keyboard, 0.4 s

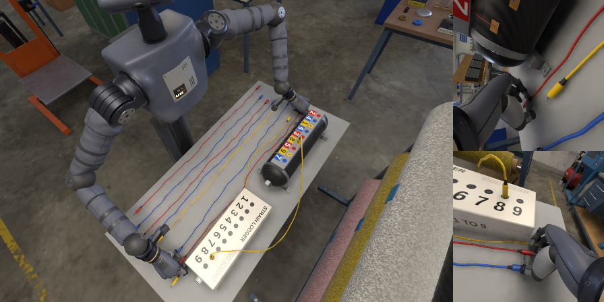R -249 974 97, 22 95 21, 60 4 -80, 11, tips 17 28 106, 17 65 108, 6 43 74, -10 40 66, -21 39 60. L 334 979 828, 28 91 32, -77 1 63, 1, tips 18 -34 106, 19 -57 108, 6 -43 67, -10 -42 60, -21 -41 54. Base. Camera 978, -6 85 52, 100 8 0

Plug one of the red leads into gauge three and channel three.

R> f9 x1 L> x1
